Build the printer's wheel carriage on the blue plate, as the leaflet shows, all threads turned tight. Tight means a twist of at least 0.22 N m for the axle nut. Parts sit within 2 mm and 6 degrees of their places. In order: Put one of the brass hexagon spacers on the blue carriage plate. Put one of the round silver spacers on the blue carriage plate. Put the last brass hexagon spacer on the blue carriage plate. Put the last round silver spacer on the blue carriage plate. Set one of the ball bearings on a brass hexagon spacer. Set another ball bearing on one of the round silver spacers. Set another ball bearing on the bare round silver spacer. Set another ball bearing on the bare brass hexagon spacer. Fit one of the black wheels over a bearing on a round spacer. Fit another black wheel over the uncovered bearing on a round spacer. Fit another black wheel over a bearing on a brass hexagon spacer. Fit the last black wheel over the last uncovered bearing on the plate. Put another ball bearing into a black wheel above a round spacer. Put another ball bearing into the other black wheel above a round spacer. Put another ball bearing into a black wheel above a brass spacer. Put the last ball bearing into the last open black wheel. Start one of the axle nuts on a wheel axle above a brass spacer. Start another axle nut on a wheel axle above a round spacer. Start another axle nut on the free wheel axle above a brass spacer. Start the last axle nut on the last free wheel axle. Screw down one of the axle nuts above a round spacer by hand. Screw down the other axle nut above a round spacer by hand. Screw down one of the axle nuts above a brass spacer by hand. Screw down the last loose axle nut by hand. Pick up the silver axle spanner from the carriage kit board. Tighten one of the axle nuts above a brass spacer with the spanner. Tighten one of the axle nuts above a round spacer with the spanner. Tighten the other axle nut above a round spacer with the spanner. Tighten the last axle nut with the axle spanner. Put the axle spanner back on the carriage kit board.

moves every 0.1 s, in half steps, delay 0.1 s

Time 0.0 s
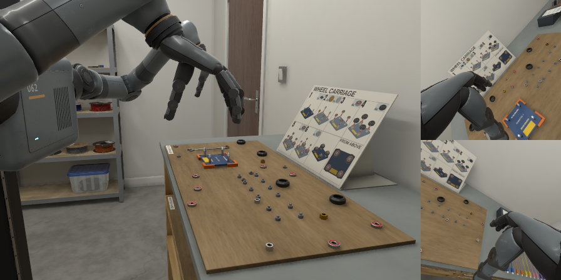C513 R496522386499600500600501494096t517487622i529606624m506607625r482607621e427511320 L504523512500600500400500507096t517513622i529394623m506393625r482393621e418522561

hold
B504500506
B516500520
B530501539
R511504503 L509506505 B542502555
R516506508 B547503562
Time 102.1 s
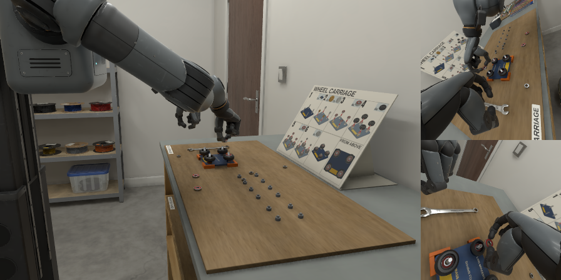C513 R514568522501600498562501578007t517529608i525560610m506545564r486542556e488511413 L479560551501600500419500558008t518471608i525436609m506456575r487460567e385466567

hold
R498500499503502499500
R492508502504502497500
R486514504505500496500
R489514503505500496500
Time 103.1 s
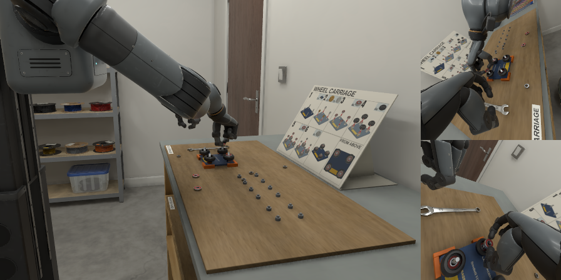C513 R512572522503600501563497578007t517529608i525560610m506545564r486542556e486514413 L479560551501600500419500558008t518471608i525436609m506456575r487460567e385466567

R500504500
hold
hold
hold
R500506500t501503498i500496498
R500512500t500499500i500499500
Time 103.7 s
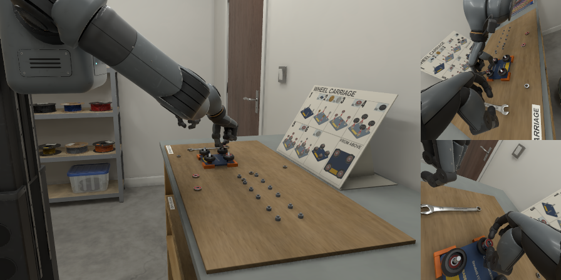C513 R512573522503600501563497578007t517529608i525560610m506545564r486542556e485514413 L479560551501600500419500558008t518471608i525436609m506456575r487460567e385466567

R500512500i500501500
Rt500498500i500502500
Rt500497500i500504500m500500501r500500501
R499496497t501495500i501508500m500499505r500499505
R498478495t501498500i501506499m500499507
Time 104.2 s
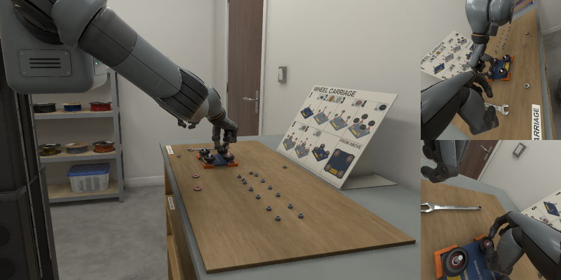C513 R512575522503600502563497578011t517526608i525563610m506545564r486542557e485515413 L479560551501600500419500558008t518471608i525436609m506456575r487460567e385466567

R494462486m500499507r500499505
R480464460m500500506r500499505
R468478429r500499505e513508423
R459494410499500502500e508512409
R456506404m500500501r500500502e497514408
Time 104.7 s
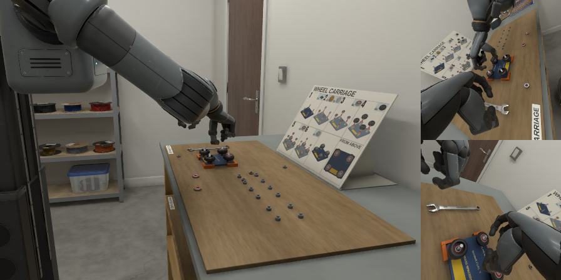C513 R508568514504600502563496578015t517525608i526568609m506543573r487540565e488515403 L479561552501600500419501558008t518471608i525436609m506456575r487460567e385466567

R454514403496500503500
R454518403
R454520403496500503500
R455522406
R459522415496500503500e475498423
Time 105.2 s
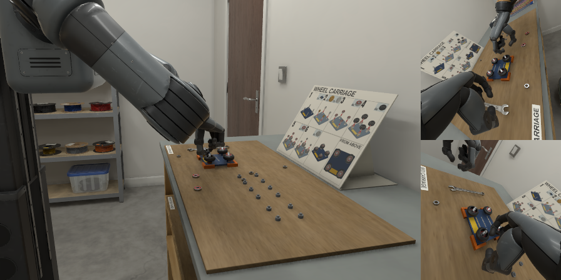C513 R496572486502600500563499577015t517525608i526568609m506543574r487540566e483520373 L479560551501600500419500558008t518471608i525436609m506456575r487460567e385466567

R467524430e479494437
R478524452
R488522476
R494516490
R499506497499502502500
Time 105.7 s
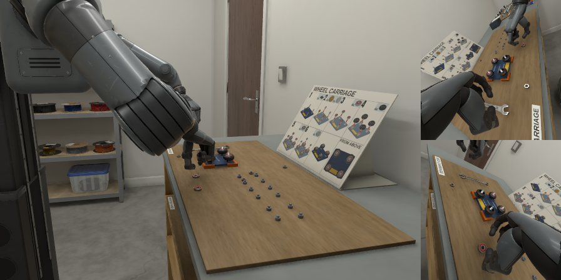C513 R489577472501600499563500577015t517525608i526568609m506543574r487540566e479519363 L479560551501600500419500558008t518471608i525436609m506456575r487460567e385466567

hold
hold
R500512500
R502522501
R500524500
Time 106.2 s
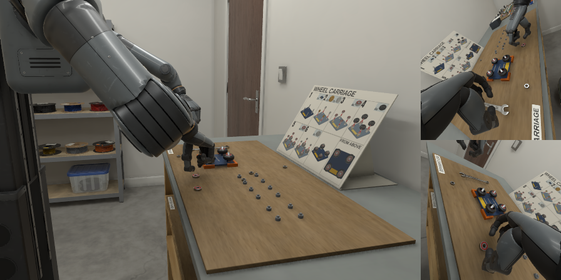C513 R489579472500600499564501577015t517525608i526568609m506543574r487540566e478520363 L479560551501600500419500558008t518471608i525436609m506456575r487460567e385466567

R500522500t500503500i500497500
R500518500t500505500i500495500
R499510502500498500500
Ri500495500
Ri500495500
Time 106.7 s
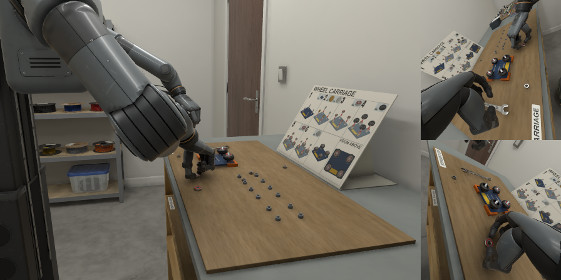C513 R489584472500600499563501577009t517528608i525564609m506543574r487540566e477522364 L479560551501600500419500558008t518471608i525436609m506456575r487460567e385466567

Ri500498500
Rt500499499i500499499
Rt501502498i500498498m500500498r500500498
Rm500500497r500500497
Rt501504499i500497499
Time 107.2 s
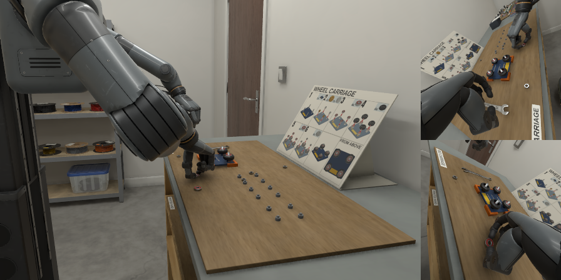C513 R489584472500600499563501577007t518529607i525561608m506543573r487540566e477521364 L479560551501600500419500558008t518471608i525436609m506456575r487460567e385466567

Ri500496499m500500497r500500497
Rt500504499m500500497r500500497
R500490500t500505498i500495498m500500497
R500476500t500506498i499494498m500500497r500500497
R504456505m500500497e518484500
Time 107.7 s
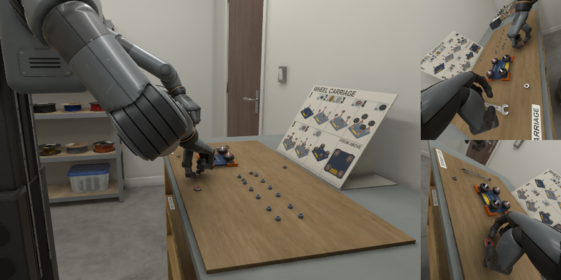C513 R489582472500600499563501577006t517529607i525561609m506543568r487540561e477521363 L479560551501600500419500558008t518471608i525436609m506456575r487460567e385466567

R507440513t501506498m500500497r500501497e525480509
R515434531t501507498i499494497m500500497e531482528
R525440552m500501498r500501498e536486548
R533460570e535490566
R538480577
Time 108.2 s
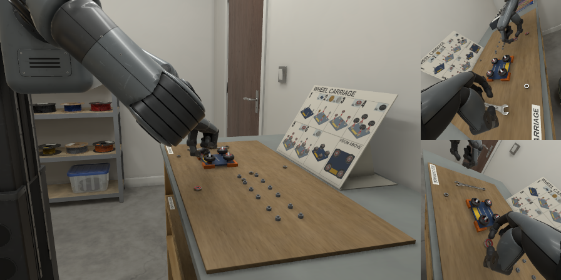C513 R494567482500600499563501577007t517529608i525560609m506544564r487542557e485517373 L479560551501600500419500558008t518471608i525436609m506456575r487460567e385466567

R538494577m500501499r500501499
R534502568
R526506550501498498500
R515510528
R506508510
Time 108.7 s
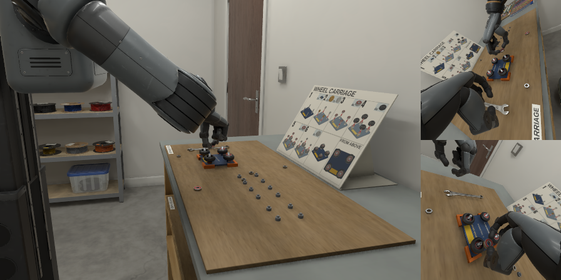C513 R502568498500600498563501578007t517529608i525560609m506545564r486543556e488516388 L479560551501600500419500558008t518471608i525436609m506456575r487460567e385466567

hold
hold
R500500500
R499502502
R494508503502500505500
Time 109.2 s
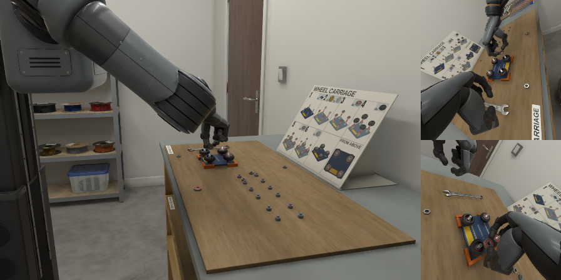C513 R502568498501600498563501578007t517529608i525560609m506545564r486543556e488516389 L479560551501600500419500558008t518471608i525436609m506456575r487460567e385466567

R489514503503500511500
R492514502
R496512500
R498510499
R500508500
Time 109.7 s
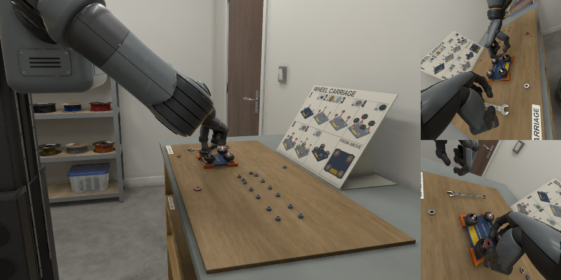C513 R500572499496600500562503578007t517529608i525560609m506545564r486543556e487518389 L479560551501600500419500558008t518471608i525436609m506456575r487460567e385466567

R500508500
R500508500
hold
hold
hold
R500504500t502509496i499491495
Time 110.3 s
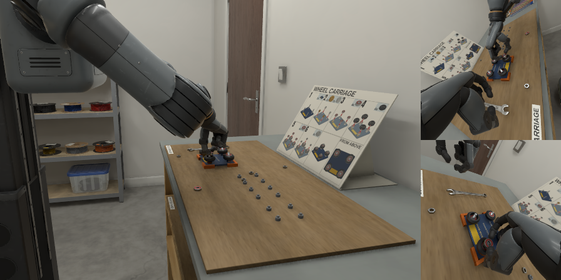C513 R500573499496600500562503578007t517529608i525560609m506545564r486543556e486519389 L479560551501600500419500558008t518471608i525436609m506456575r487460567e385466567

R500510500t502507497i500493496
R500512500t501502499i500498499
Rt500499500i500501500
R501504498i500502500
Rt499497500i500503500
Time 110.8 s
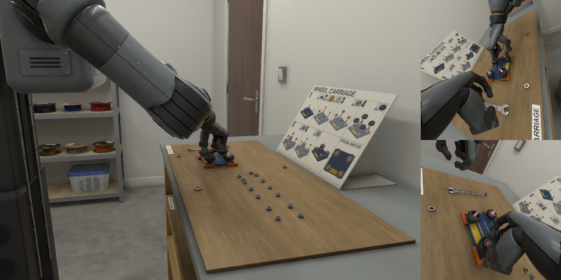C513 R500575499496600500562503578008t517529608i525561609m506545564r486543556e486519389 L479560551501600500419500558008t518471608i525436609m506456575r487460567e385466567

Rt500495500i501506500m500499503r500499502
R498496499t500496500i500506500m500500506r500499505
R497478496m500500506r500500506
R498462487m500500506r500499505e513484484
R493464458500498500500m500499505r500499505e511482454
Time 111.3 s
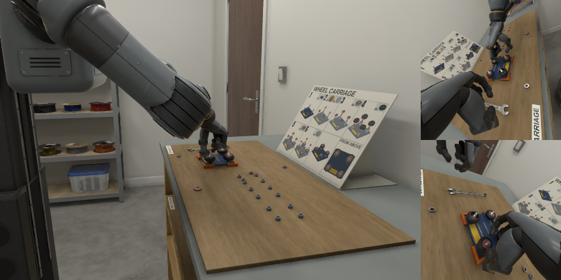C513 R500572498496600500562503578015t517525608i526568609m506545569r487542562e486519389 L479560551501600500419500558008t518471608i525436609m506456575r487460567e385466567

R487480425500494500500m500499504r500499504e500486423
R482496407500488500500m500500503r500499503e490486404
R480504401501482498500m500500502e485478399
R480512401501478498500
R481516404499476497500
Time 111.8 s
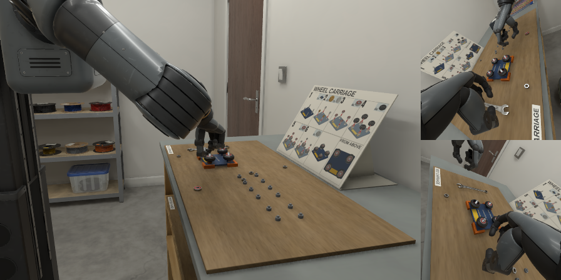C513 R496570474497600500552501585015t517524608i526568609m506544575r487540566e484513363 L479560551501600500419500558008t518471608i525436609m506456575r487460567e385466567

R482518407498476499500
R482520407498476499500
R484520415499478497500
R485522426499482497500
R491524448498486499500
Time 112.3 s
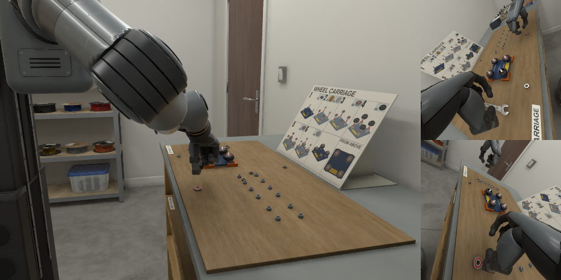C513 R492574453499600500535501594015t517524608i526568609m506544575r487540567e478504345 L479560551501600500419500558008t518471608i525436609m506456575r487460567e385466567

R496522473498490499500e496482486
R498514490
hold
R500502500
hold
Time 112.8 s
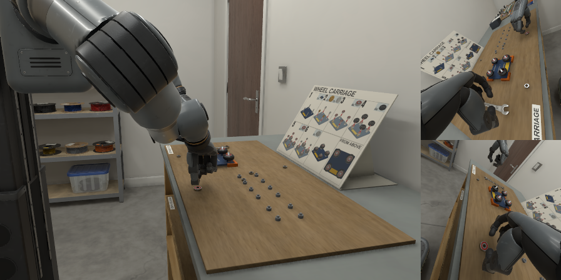C513 R491578447500600499530501596015t517524608i526568609m506544575r487540567e476500340 L479561551501600500419500558008t518471608i525436609m506456575r487460567e385466567

R500502500
R500510500
R500520500
R500524500
R500522500t501503500i500497500
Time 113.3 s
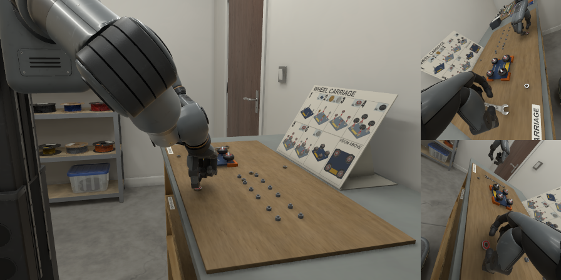C513 R491581447500600499530501595015t517524608i526568609m506544575r487540567e475502341 L479560551501600500419500558008t518471608i525436609m506456575r487460567e385466567

R500518500t500505500i499495500
R500510500i499495500
R500504500t500503500i499495500
Rt500502500i499495500
Rt501498500i500497500
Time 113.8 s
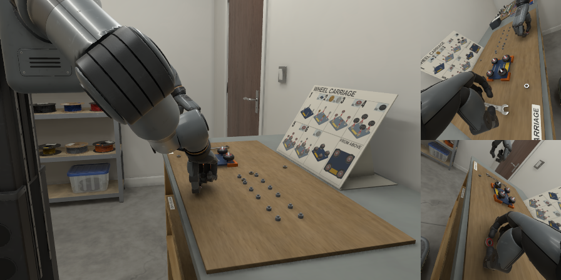C513 R491584447500600499530501596008t517529608i525562609m506544575r487540567e475503341 L479560551501600500419500558008t518471608i525436609m506456575r487460567e385466567

Rt501499499i500498499m500500499
Rt501502498i500498497m500500497r500501498
Ri500498498r500500497
Rt500505499i500497499m500500497
Rt500503499i500496499m500500497r500500497
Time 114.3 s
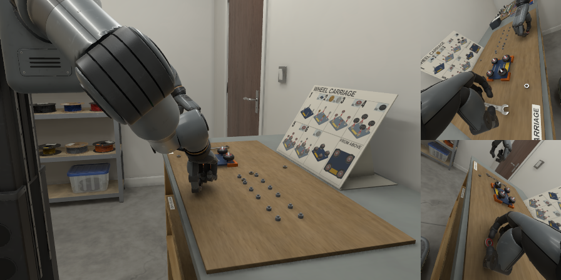C513 R491584447500600499530501596007t518529607i525561608m506544572r487540564e475503341 L479560551501600500419500558008t518471608i525436609m506456575r487460567e385466567

Rt500504499i500495499m500500497r500500497
R500490500t500505498i499494498m500500497
R500476500t500506498m500500497r500500497
R501456507t501507498i500493497m500500497
R502440517
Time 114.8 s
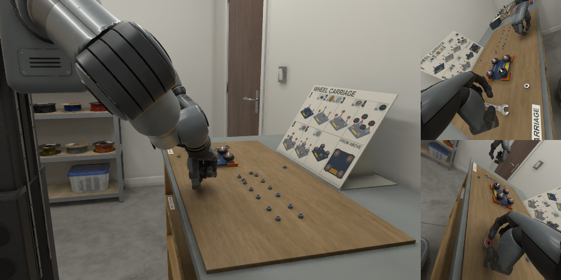C513 R492579448500600499530501595007t516529608i525560609m506544567r487540560e476501341 L479560551501600500419500558008t518471608i525436609m506456575r487460567e385466567

R504434539m500500497r500501498
R506436562
R509452582e554504560
R510468592499498502500m500501499r500501498
R510482596
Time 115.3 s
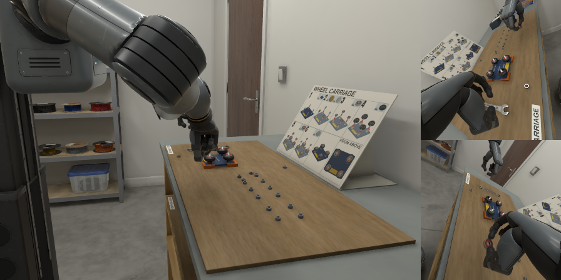C513 R493565465500600498529502596007t517529608i525560609m506544564r487542558e487500353 L479560551501600500419500558008t518471608i525436609m506456575r487460567e385466567

R509490598
R508496595
R508498595
R510500596
R511500599503498499500
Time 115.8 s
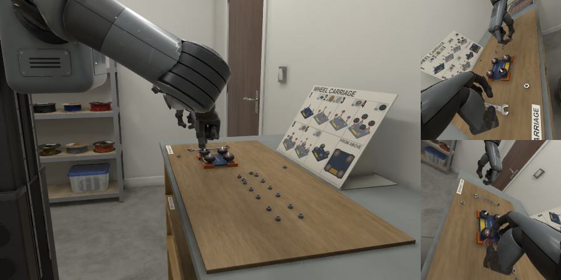C513 R495564488499600498529502596007t517529608i525560609m506545564r487542556e493505373 L479560551501600500419500558008t518471608i525436609m506456575r487460567e385466567

R510502596e509502593
R508504595
R509508586
R508510574
R507516551
